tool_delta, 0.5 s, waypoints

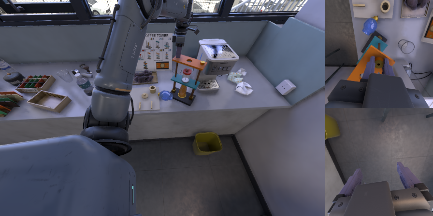R 406 770 -265, 0 100 0, 16 0 -99, 94. L 104 378 693, 0 100 0, 10 0 99, 23. Base. Head 81 55. Camera 1717, 0 82 57, 100 0 0

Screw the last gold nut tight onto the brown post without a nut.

R500500500 L502496516500500528491 B500500500 E500500
